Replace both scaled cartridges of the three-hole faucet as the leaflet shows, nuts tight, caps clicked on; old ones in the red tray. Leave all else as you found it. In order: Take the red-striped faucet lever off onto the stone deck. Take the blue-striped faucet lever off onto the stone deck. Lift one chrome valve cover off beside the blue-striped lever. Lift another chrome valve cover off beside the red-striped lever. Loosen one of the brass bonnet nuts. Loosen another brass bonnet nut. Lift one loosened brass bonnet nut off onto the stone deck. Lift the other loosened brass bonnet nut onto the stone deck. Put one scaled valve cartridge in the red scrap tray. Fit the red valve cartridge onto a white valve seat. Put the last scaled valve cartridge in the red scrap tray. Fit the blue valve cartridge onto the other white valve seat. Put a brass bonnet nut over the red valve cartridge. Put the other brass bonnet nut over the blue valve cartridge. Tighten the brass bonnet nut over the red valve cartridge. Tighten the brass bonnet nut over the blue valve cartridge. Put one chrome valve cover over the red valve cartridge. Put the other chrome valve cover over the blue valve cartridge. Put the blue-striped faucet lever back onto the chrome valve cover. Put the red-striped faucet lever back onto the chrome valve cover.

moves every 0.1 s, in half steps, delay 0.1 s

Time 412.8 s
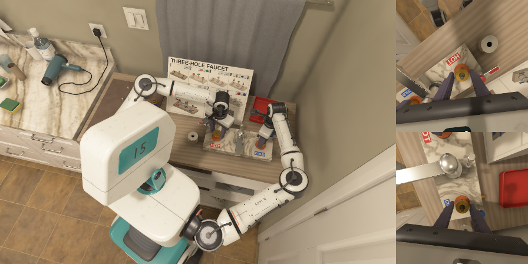C560 R575764387500600500572500570048e575692312 L522764399500600500437500577048e449682404

R500500500500608500500e496490503 L500500500500608500500
R500500500500608500500 L500500500500608500500
R500500500502608501500 L500500500498608499500
R500500500502608501500e498490499 L500500500500608500500
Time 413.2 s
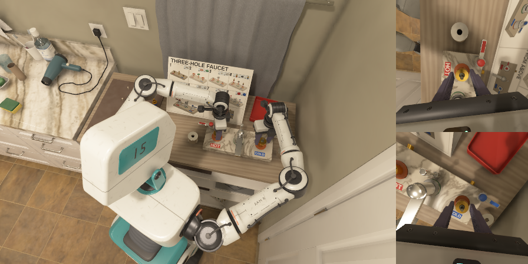C560 R575764387500600500600500494048e575690312 L522764399500600500514500599048e448685406

R500500500499608502500 L500500500500608500500
R499500502499608502500e494490506 L501500498500610500500
R500500500500608500500 L500500500500608500500
R500498500500608500500e497488498 L500502500500608500500
